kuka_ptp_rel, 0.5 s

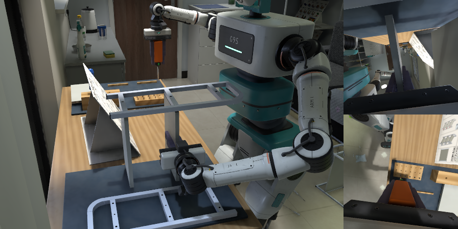R joints 100 120 -85 114 -89 104 -86, 202 -567 211, 0 0 -100, 99 -17 0, 42. L joints 47 47 -73 82 -20 66 -110, 411 56 151, -18 -98 -3, 98 -18 -1, 12. Torso joints 354. Base. Camera 797 914 675, -37 -82 -43, -91 41 0

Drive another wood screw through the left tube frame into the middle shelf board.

R: GRIP(31.8)
L: PTP_REL {A1 -1.30, A2 -0.83, A3 0.11, A4 -1.77, A5 -0.36, A6 0.52, A7 -2.27}
L: GRIP(0.0)
